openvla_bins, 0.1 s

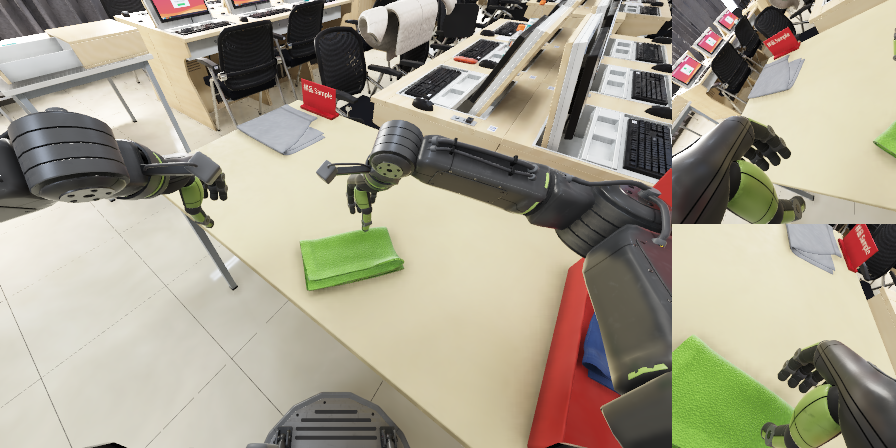R 53 -16 575, 5 77 63, -27 -60 75, 50, tips 15 15 125, 21 79 125, 4 79 125, -12 80 122, -28 82 110. L -213 -29 450, 1 58 81, -4 81 -58, 44, tips 14 -17 124, 21 -76 125, 4 -77 125, -13 -77 121, -28 -79 110. Base. Head 0 49. Camera 523, 0 -66 -75

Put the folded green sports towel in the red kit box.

122 132 135 124 131 129 132 128 128 128 128 128 128 128 128 128 128 128 128 128 128 128 116 126 125 130 130 130 118 128 128 128 128 128 128 128 128 128 128 128 128 128 128 128 128 128 128 128 128
